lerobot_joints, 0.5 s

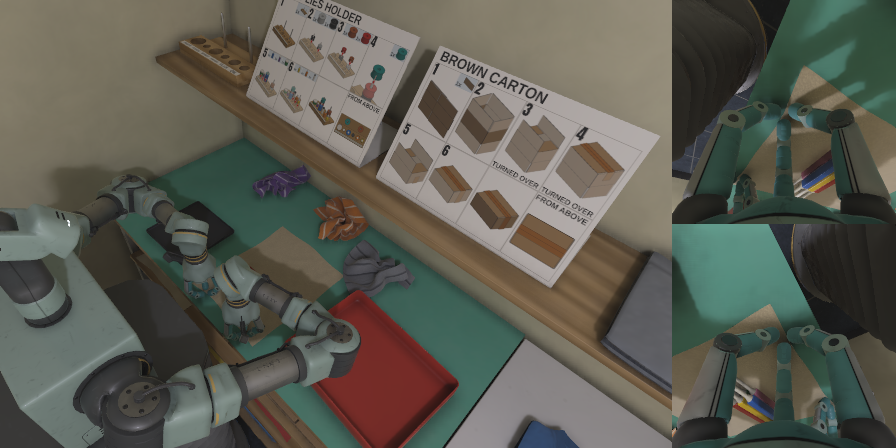R joints 76 19 -91 124 -142 113 128, 346 -33 14, 0 0 -100, -49 87 0, 11, tips 0 -15 145, 11 6 145, -11 6 145. L joints 64 39 -78 133 -152 125 107, 345 146 14, 0 0 -100, 51 86 0, 11, tips 0 15 145, 11 -6 145, -12 -7 145. Torso joints 293. Base. Camera 47 -579 1043, 53 46 -71, 70 -71 6
{"right_j1.pos": 75.6, "right_j2.pos": 19.3, "right_j3.pos": -91.5, "right_j4.pos": 123.9, "right_j5.pos": -142.0, "right_j6.pos": 113.0, "right_j7.pos": 128.0, "right_grip.pos": 7, "right_thumb_x.pos": 0.0, "right_thumb_y.pos": -14.7, "right_thumb_z.pos": 145.3, "right_index_x.pos": 11.2, "right_index_y.pos": 6.4, "right_index_z.pos": 145.3, "right_middle_x.pos": -10.6, "right_middle_y.pos": 6.1, "right_middle_z.pos": 144.8, "left_j1.pos": 64.4, "left_j2.pos": 38.7, "left_j3.pos": -77.9, "left_j4.pos": 133.2, "left_j5.pos": -151.5, "left_j6.pos": 124.6, "left_j7.pos": 106.6, "left_grip.pos": 8, "left_thumb_x.pos": 0.0, "left_thumb_y.pos": 14.6, "left_thumb_z.pos": 145.2, "left_index_x.pos": 11.0, "left_index_y.pos": -6.4, "left_index_z.pos": 144.6, "left_middle_x.pos": -11.6, "left_middle_y.pos": -6.9, "left_middle_z.pos": 145.1, "t1.pos": 292.6, "forward.pos": 0.0, "left.pos": 0.0, "turn_left.pos": 0.0}

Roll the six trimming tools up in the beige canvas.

{"right_j1.pos": 75.4, "right_j2.pos": 19.4, "right_j3.pos": -91.5, "right_j4.pos": 123.8, "right_j5.pos": -142.1, "right_j6.pos": 112.9, "right_j7.pos": 128.0, "right_grip.pos": 5, "right_thumb_x.pos": 0.0, "right_thumb_y.pos": -13.7, "right_thumb_z.pos": 146.1, "right_index_x.pos": 10.0, "right_index_y.pos": 5.9, "right_index_z.pos": 146.1, "right_middle_x.pos": -10.2, "right_middle_y.pos": 5.8, "right_middle_z.pos": 145.8, "left_j1.pos": 64.3, "left_j2.pos": 38.7, "left_j3.pos": -77.9, "left_j4.pos": 133.1, "left_j5.pos": -151.6, "left_j6.pos": 124.5, "left_j7.pos": 106.6, "left_grip.pos": 5, "left_thumb_x.pos": 0.0, "left_thumb_y.pos": 13.7, "left_thumb_z.pos": 145.8, "left_index_x.pos": 10.1, "left_index_y.pos": -5.6, "left_index_z.pos": 145.3, "left_middle_x.pos": -10.6, "left_middle_y.pos": -6.0, "left_middle_z.pos": 145.7, "t1.pos": 292.6, "forward.pos": 0.0, "left.pos": -0.2, "turn_left.pos": 0.0}
